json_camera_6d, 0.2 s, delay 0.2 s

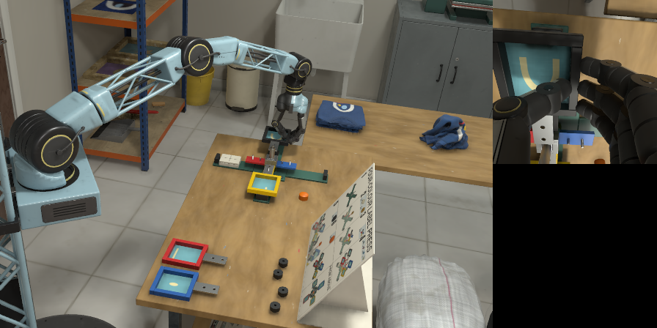R 160 -111 2197, -6 85 52, 99 14 -10, 6, tips 0 -16 175, 30 13 177, 0 13 178, -30 13 178. Base. Camera 1117, 7 -85 -52
{"arm": {"position": [0.160, -0.111, 2.197], "rotation": [0.158, -0.504, 0.849, 0.985, 0.136, -0.103], "gripper": 0.006, "thumb": [0.000, -0.016, 0.175], "index": [0.030, 0.013, 0.177], "middle": [0.000, 0.013, 0.178], "ring": [-0.030, 0.013, 0.178]}, "base": [0.000, 0.000, 0.000]}

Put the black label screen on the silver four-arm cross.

{"arm": {"position": [0.162, -0.109, 2.196], "rotation": [0.171, -0.509, 0.843, 0.984, 0.137, -0.116], "gripper": 0.000, "thumb": [0.000, 0.011, 0.160], "index": [0.030, -0.002, 0.171], "middle": [0.000, -0.003, 0.171], "ring": [-0.030, -0.003, 0.171]}, "base": [0.000, 0.000, 0.000]}
